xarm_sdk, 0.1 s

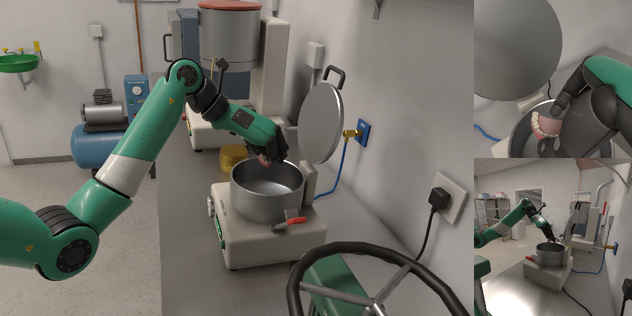R 437 -651 238, 35 -43 -83, -78 -63 0, 24, tips 22 26 153, 23 85 155, 9 56 78. Camera -240 -407 616, 85 -21 -48, -22 -97 3
arm.set_servo_cartesian([437.3, -651.0, 238.2, -179.9, -33.9, -51.3])
arm.set_gripper_position(173)
arm.move_thumb(22.4, 26.0, 153.3)
arm.move_index(22.5, 85.1, 155.1)
arm.move_middle(8.7, 56.0, 78.5)

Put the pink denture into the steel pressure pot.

arm.set_servo_cartesian([437.7, -652.4, 229.9, -179.9, -33.9, -51.2])
arm.set_gripper_position(64)
arm.move_thumb(23.2, 32.8, 152.3)
arm.move_index(23.5, 77.8, 153.8)
arm.move_middle(8.7, 56.0, 79.4)
